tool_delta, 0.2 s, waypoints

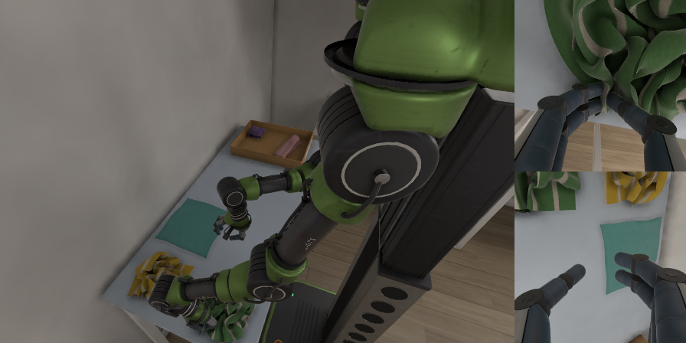R -116 768 531, -42 89 16, -83 -45 32, 34, tips 0 -26 146, 12 25 147, -12 25 146. L -186 942 286, 2 100 -1, 98 -3 -19, 1, tips 0 14 145, 12 -4 146, -12 -3 147. Base. Camera 1760, 0 66 75, 100 0 0

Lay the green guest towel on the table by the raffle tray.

R511498507506500500501t500500499i500500501m500500500 L499502499514500501499t500484493i500513494m500513494 B500500500
